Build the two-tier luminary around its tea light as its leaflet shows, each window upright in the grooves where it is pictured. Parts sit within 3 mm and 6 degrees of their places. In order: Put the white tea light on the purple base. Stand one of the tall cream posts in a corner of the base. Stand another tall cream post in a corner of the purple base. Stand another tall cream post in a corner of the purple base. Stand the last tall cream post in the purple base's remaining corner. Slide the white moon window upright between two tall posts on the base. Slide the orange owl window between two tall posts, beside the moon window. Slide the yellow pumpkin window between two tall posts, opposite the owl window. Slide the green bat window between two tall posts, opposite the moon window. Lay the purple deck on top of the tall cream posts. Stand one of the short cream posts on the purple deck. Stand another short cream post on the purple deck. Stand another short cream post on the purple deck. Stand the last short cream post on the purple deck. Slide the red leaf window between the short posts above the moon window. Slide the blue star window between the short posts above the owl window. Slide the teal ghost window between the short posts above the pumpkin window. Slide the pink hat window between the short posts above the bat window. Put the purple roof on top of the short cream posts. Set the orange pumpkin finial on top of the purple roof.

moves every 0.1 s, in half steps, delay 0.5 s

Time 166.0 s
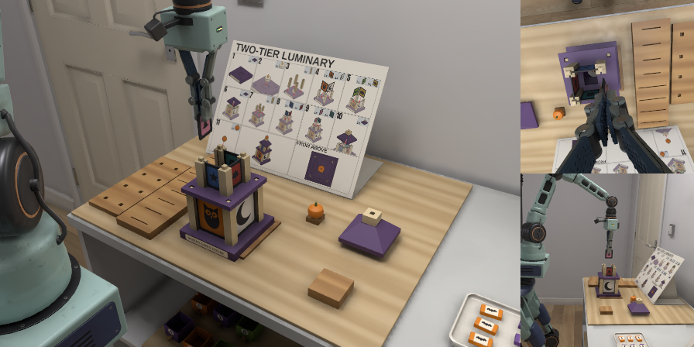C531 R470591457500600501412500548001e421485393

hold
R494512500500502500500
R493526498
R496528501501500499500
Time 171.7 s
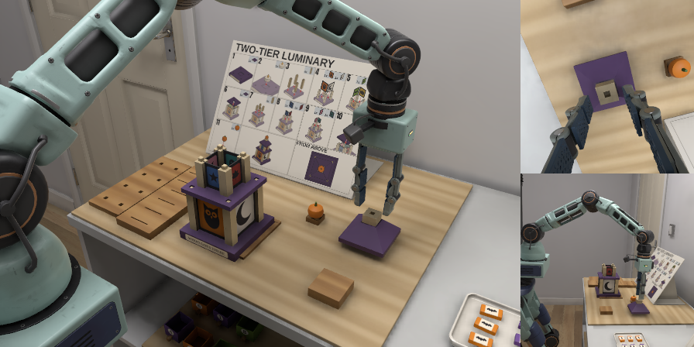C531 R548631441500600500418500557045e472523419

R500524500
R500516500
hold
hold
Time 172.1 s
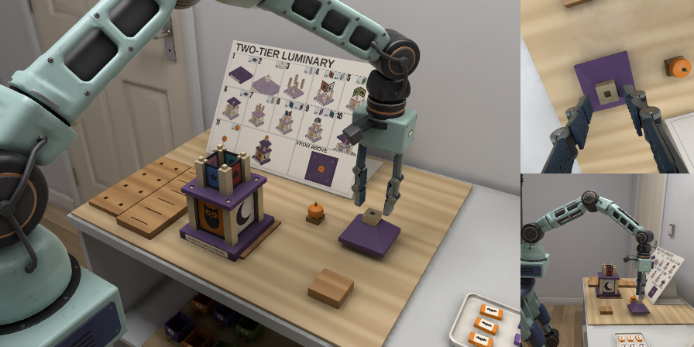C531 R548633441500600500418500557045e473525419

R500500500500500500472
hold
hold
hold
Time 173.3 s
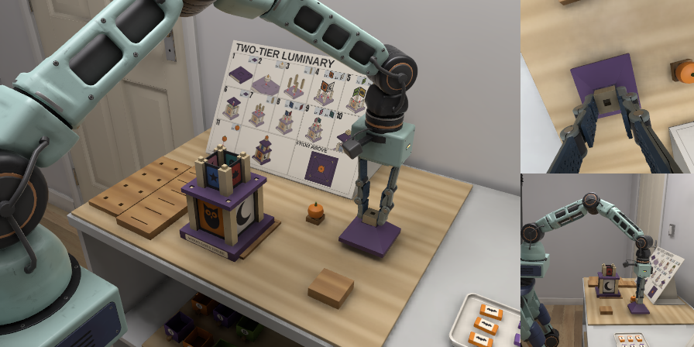C531 R548638441500600500418500557028e474526419

R462398506
R440410510
R425422511
R411440514
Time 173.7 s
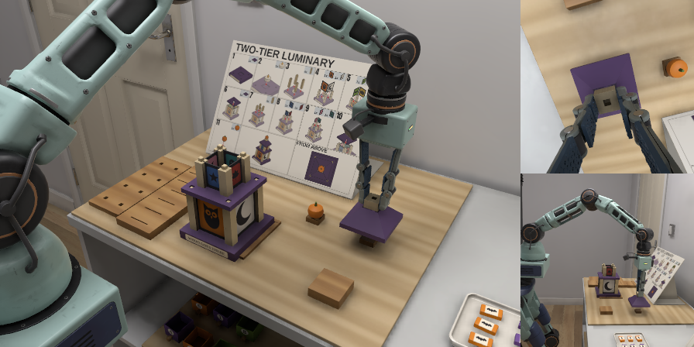C531 R547623441500600501418500557028e470519417

R399454516
R395464517
R392468517499500501500e426456474
R391472516
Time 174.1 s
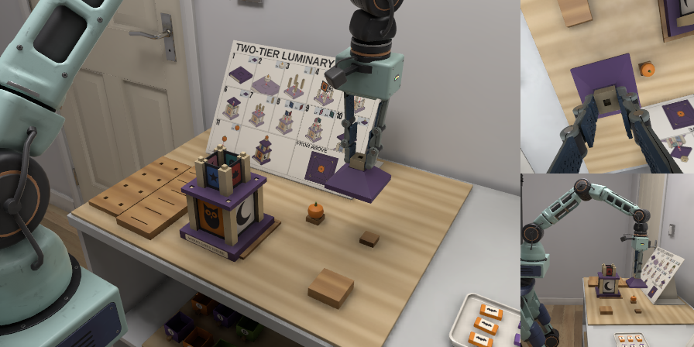C531 R538605443501600501418500557028e461509414

R392472517
R392472517499500501500
R394472516
R398482515
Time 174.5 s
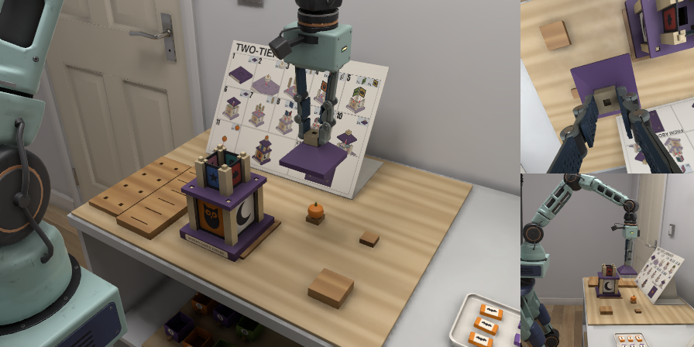C531 R513594447501600501418500557028e440494407

R408494513
R443516510
R479532504
R497528500
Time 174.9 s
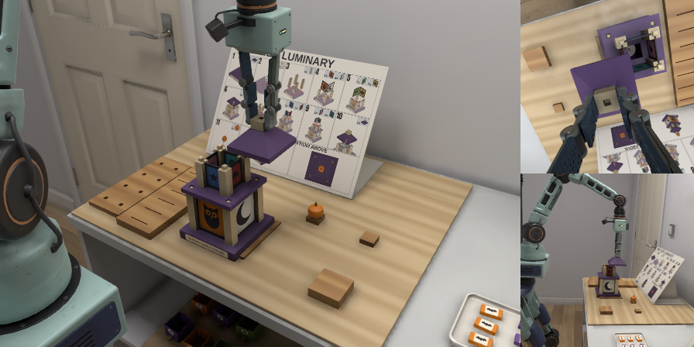C531 R490589450501600501418501557028e427486396

hold
R500498500
hold
hold
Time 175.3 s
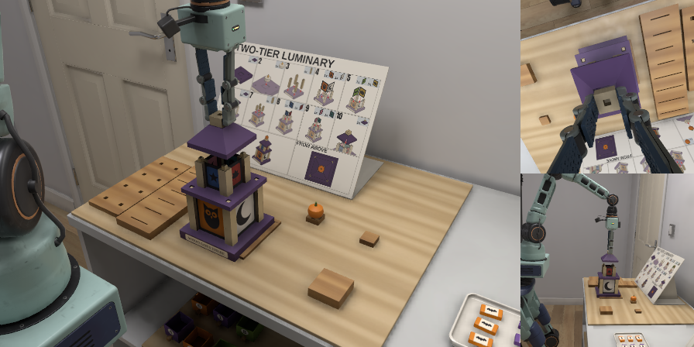C531 R477590452501600500418501557028e423484391

hold
R500506500
R499514501
R499518501
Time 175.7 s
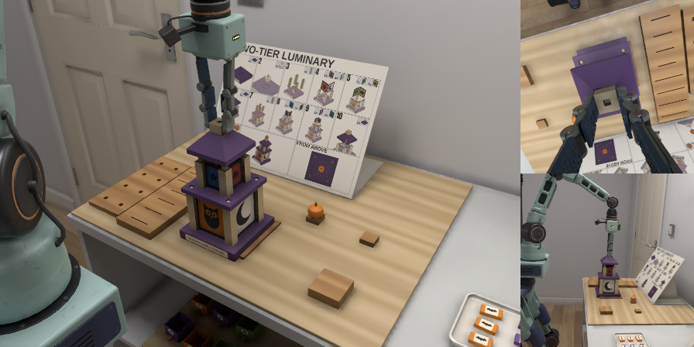C531 R477592452500600500418500557028e424485393

R500516500
R499514499
R500512500
R500508500
hold
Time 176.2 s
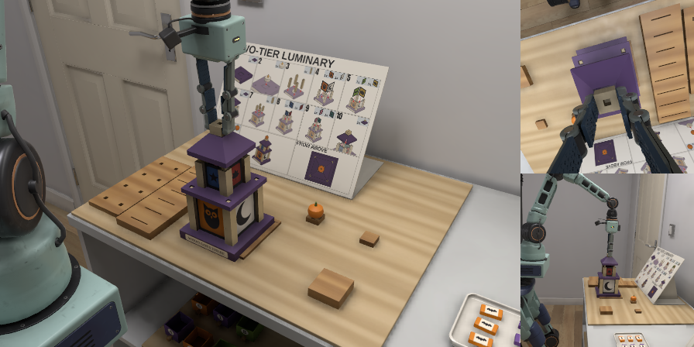C531 R477594452500600500418500557028e424485394

hold
hold
hold
R500504500500500500518
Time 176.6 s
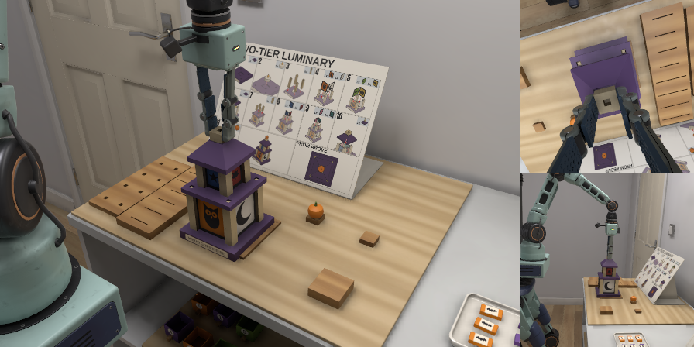C531 R477597453500600500418500557028e424486395

hold
hold
hold
hold
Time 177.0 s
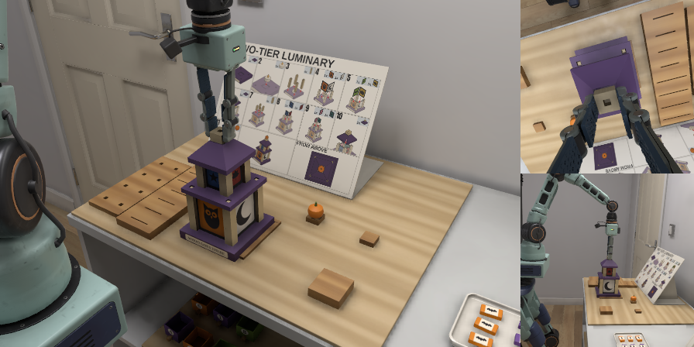C531 R477597453500600500418500557028e424486395

hold
R500488500
R500470500
R504452502
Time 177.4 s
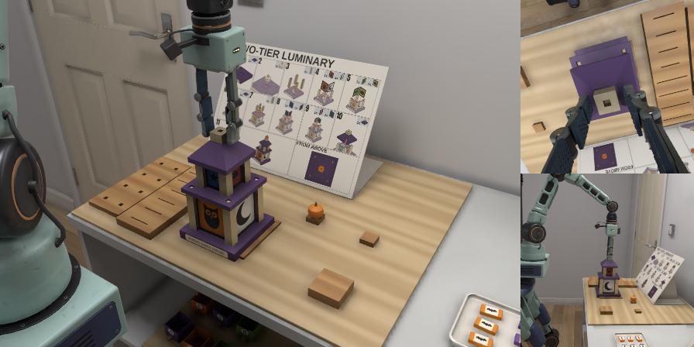C531 R477598453501600500418500557046e424486396

R510440502
R535458505500500500503e504504510
R570500510
R594534518499500501500
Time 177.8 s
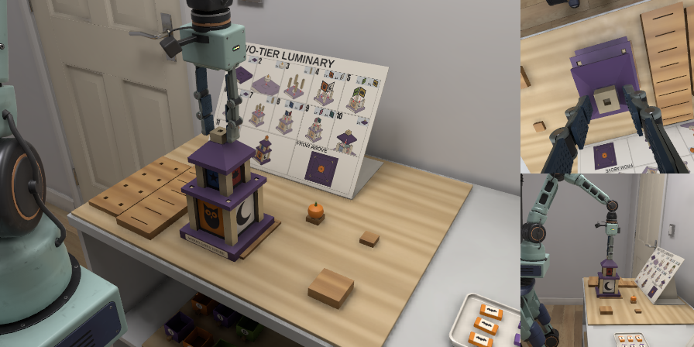C531 R477595453501600500418500557046e424485394

R600548518
R597552515
R592556515
R587564516501500499503
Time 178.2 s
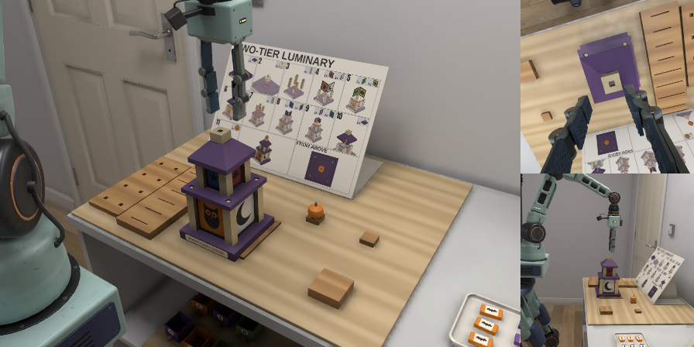C531 R485587454501600501418500557049e425486396

R580576515
R566586511
R552596508
R535600508
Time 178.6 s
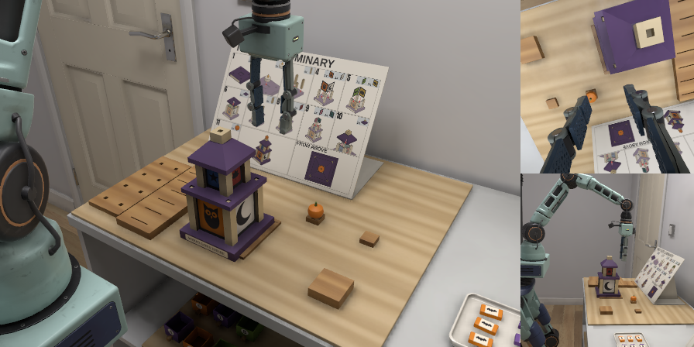C531 R505598457499600499418500557049e438497412

R521600505e526550530
R508588503
R503566500
R500538500
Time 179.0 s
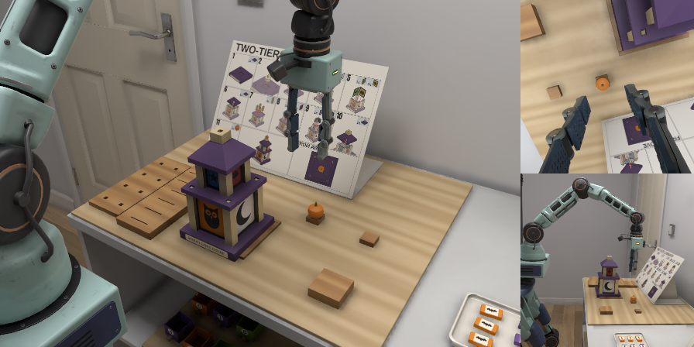C531 R520616459499600499418500557052e451509421

hold
R499502501
hold
hold
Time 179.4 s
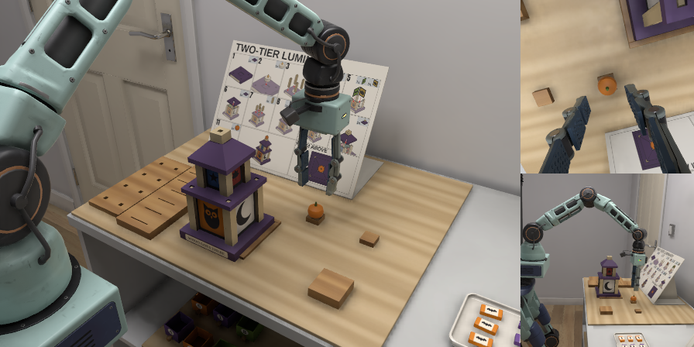C531 R523635460500600499418500557052e456519427

R500510500
R500524500
R500536500
R500542500
R500538500
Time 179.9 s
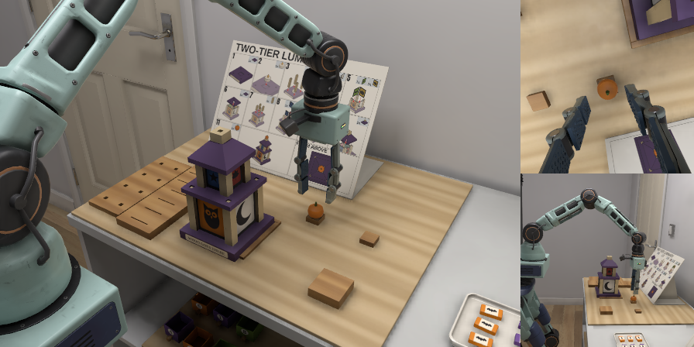C531 R523637460500600500418500557052e457520427

R500528500
R499514499
R500504500
hold
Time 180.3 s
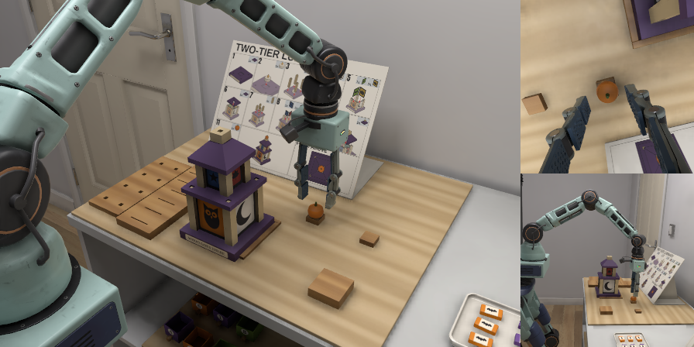C531 R523642460500600500418500557052e458523429

R500500500500502500471
hold
hold
hold
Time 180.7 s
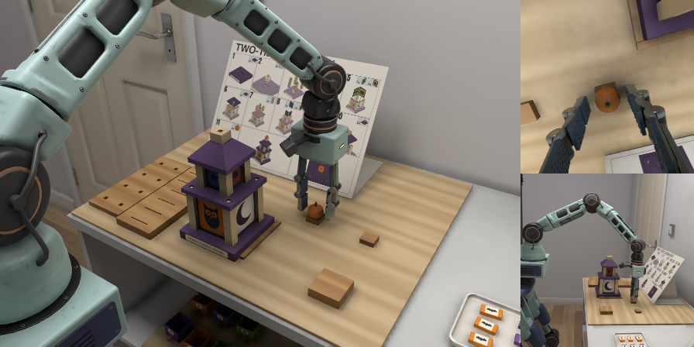C531 R523648460500600500418500557052e459525429

hold
hold
R500496500
R500480500
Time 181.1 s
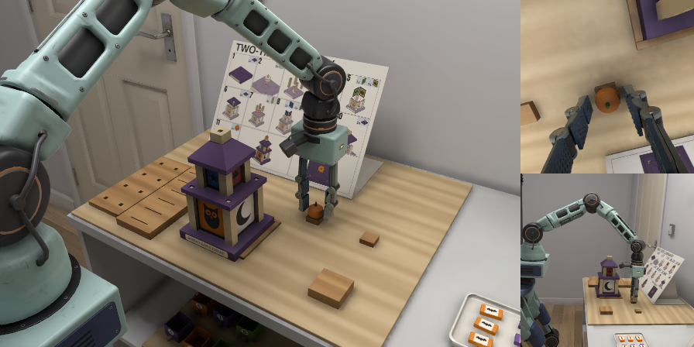C531 R523648460500600500418500558034e459525429

R500458500
R494428500
R487408498e467450479
R477396497e457442475
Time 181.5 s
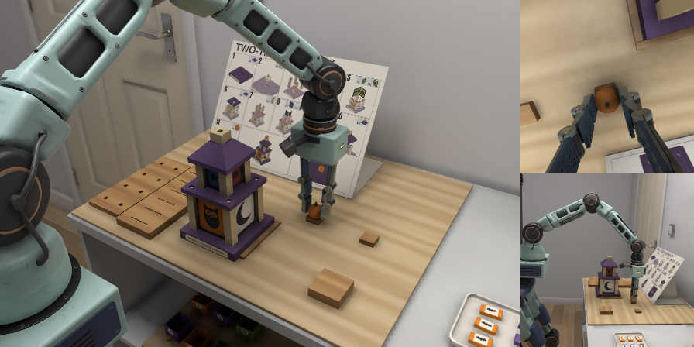C531 R523648460500600500418500558032e459525429

R466398494e454442472
R455400490e448438466
R444404490499498501500e444440462
R434412489
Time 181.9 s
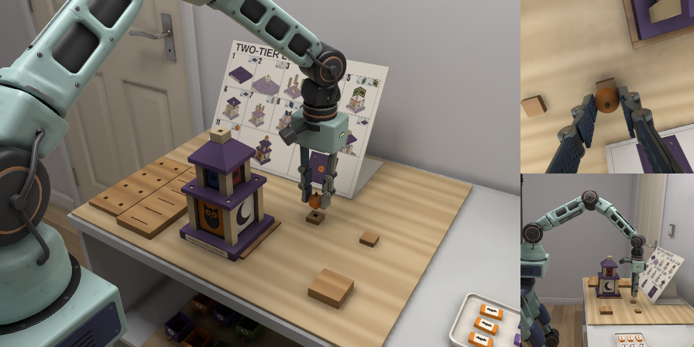C531 R523636460501600500418500558032e455517426

R425420488
R418424487
R418426487
R417426488
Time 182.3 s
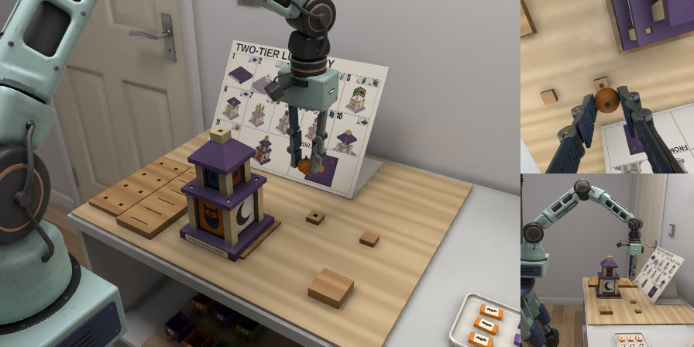C531 R516616459501600501418500558032e447506420

R418432487
R421454487
R428480488
R455512493
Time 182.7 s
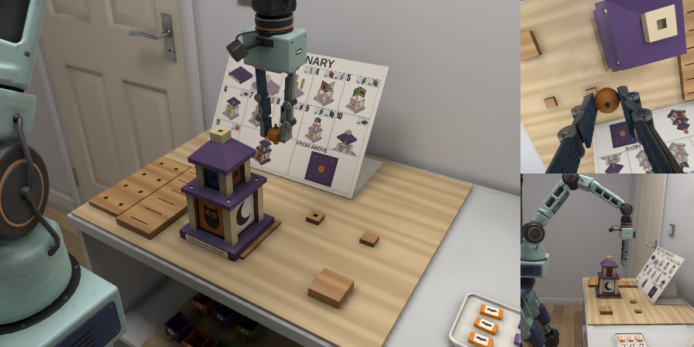C531 R498596456501600501418500557032e431491405

R483532497
R500526500
R501510501
R500500500
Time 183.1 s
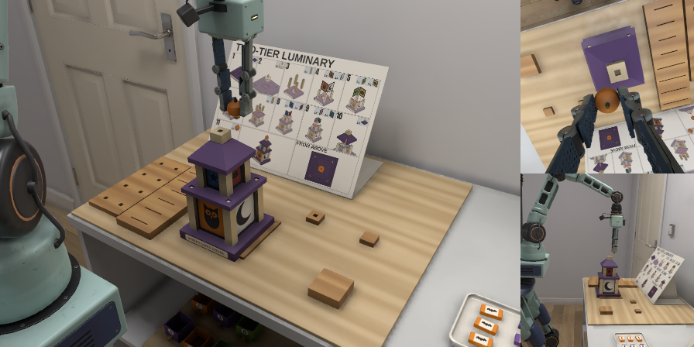C531 R481584453501600501418500557032e423484391

hold
R500502500
R500508500
R499516499
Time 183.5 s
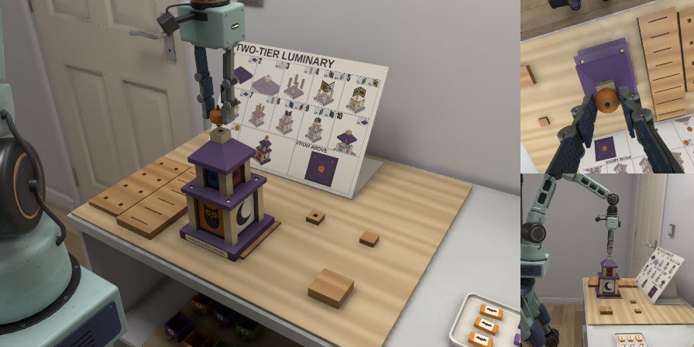C531 R477589452500600500418500557032e423484392

R499520499
R500518500
R500512500
hold
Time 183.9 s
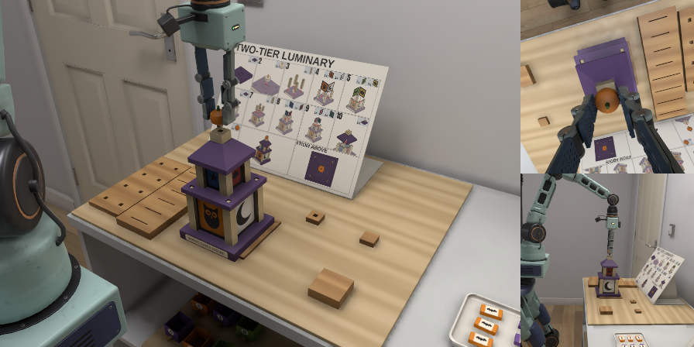C531 R477589452500600500418500557032e423484392

hold
R500502500499500499520
hold
R499502501500500500500
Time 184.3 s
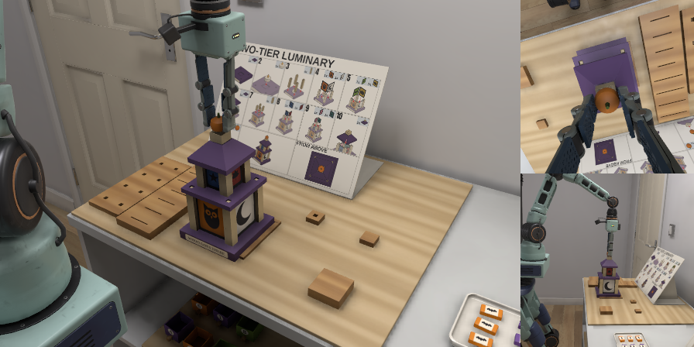C531 R477592452500600500418500557032e423485393

hold
R500500500
hold
R500490500
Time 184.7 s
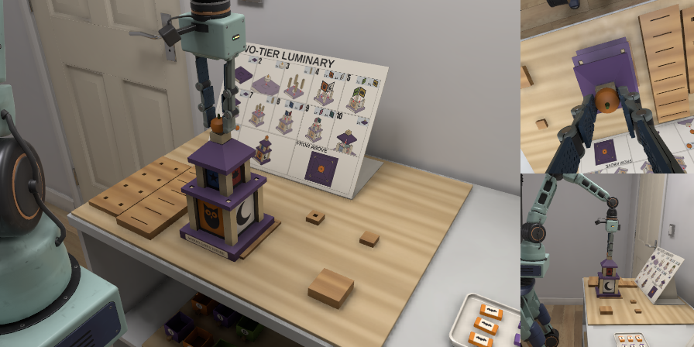C531 R477593452500600500418500557038e423485393

R500472500
R497448497
R495424491
R486416477
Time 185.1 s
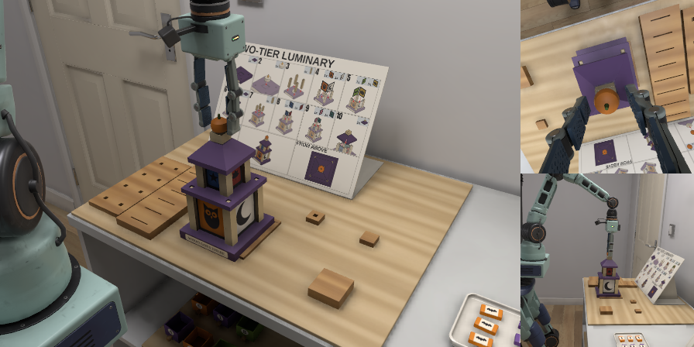C531 R477593452500600500418500557052e423485394

R473422460
R469440453
R475460463
R485480478
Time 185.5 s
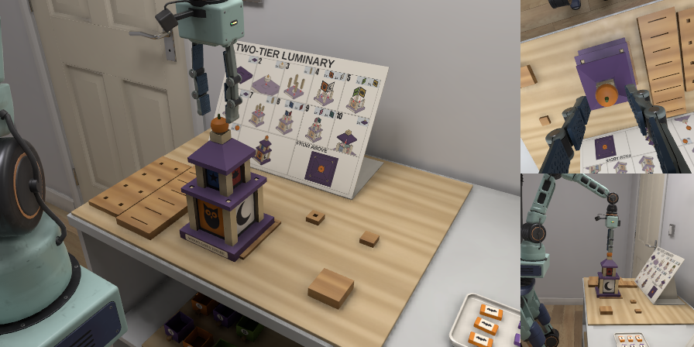C531 R476582452500600500418500557052e423483387

R493494493
hold
hold
hold
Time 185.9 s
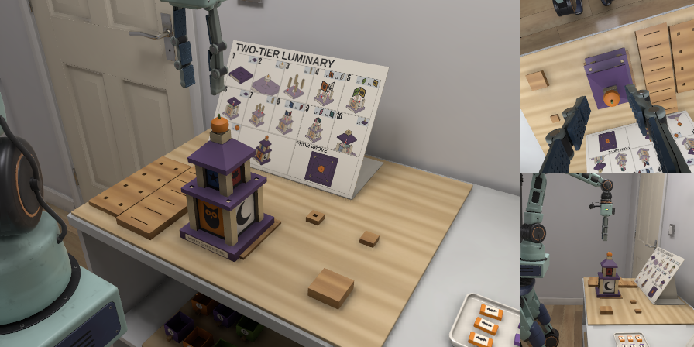C531 R470569443500600501418500557052e424479371

hold
hold
hold
hold
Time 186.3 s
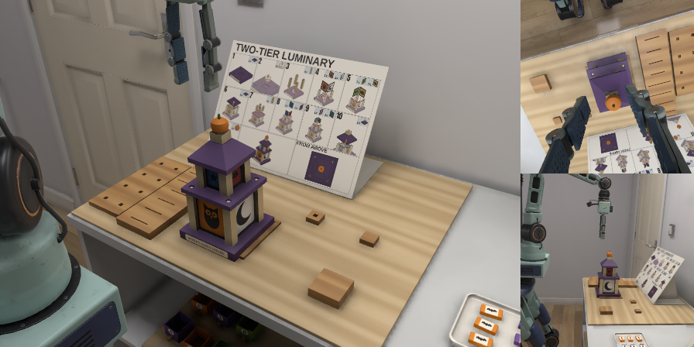C531 R470568442500600500418500557052e424479369

hold
hold
hold
hold
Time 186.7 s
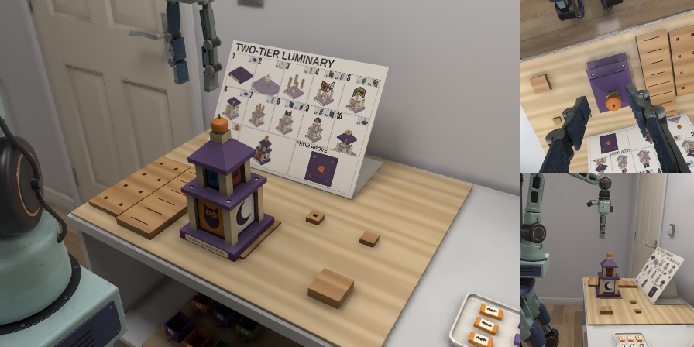C531 R470568442500600500418500557052e424479369

hold
hold
hold
hold
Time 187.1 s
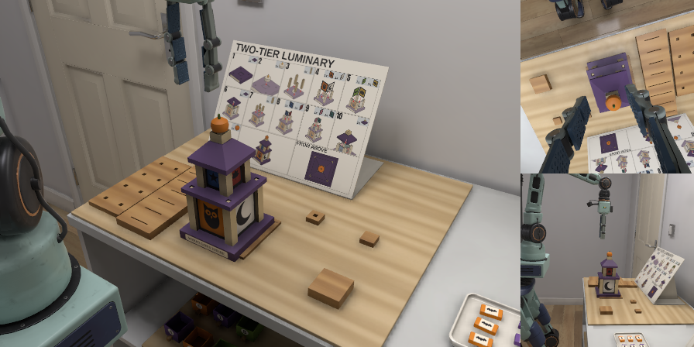C531 R470568442500600500418500557052e424479369

done
